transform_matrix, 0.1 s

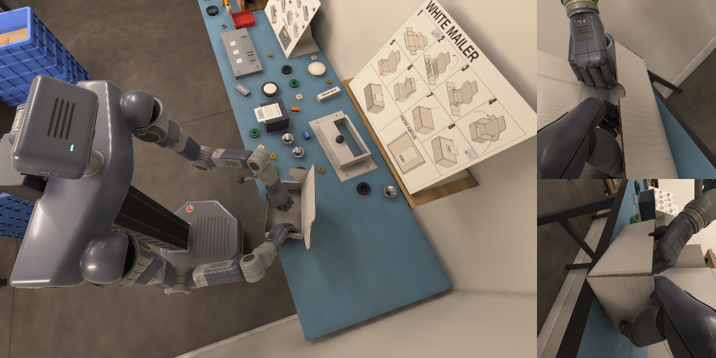R 522 -110 828, 65 2 -76, 7 99 8, 6, tips 11 38 123, 21 59 125, 4 60 125, -13 60 121, -28 61 109. L 499 41 821, 31 11 -94, -27 96 2, 32, tips 15 -24 124, 21 -72 126, 4 -70 125, -12 -71 122, -27 -73 109. Base. Camera 459 -272 1824, -1 38 -93, 100 -3 -2
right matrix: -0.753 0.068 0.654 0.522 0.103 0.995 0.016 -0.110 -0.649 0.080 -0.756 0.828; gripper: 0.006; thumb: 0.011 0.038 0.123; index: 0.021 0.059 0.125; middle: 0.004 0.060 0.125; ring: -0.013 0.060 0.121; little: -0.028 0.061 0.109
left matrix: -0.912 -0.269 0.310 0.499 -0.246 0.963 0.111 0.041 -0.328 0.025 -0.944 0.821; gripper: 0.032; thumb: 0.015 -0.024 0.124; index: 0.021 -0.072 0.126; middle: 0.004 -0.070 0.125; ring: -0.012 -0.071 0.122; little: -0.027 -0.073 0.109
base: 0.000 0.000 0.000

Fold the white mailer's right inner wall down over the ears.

right matrix: -0.760 0.063 0.647 0.522 0.094 0.996 0.013 -0.110 -0.643 0.071 -0.763 0.812; gripper: 0.000; thumb: 0.015 0.044 0.121; index: 0.021 0.056 0.124; middle: 0.004 0.058 0.124; ring: -0.013 0.059 0.122; little: -0.027 0.060 0.109
left matrix: -0.920 -0.264 0.289 0.497 -0.235 0.963 0.130 0.042 -0.313 0.052 -0.948 0.810; gripper: 0.034; index: 0.024 -0.075 0.127
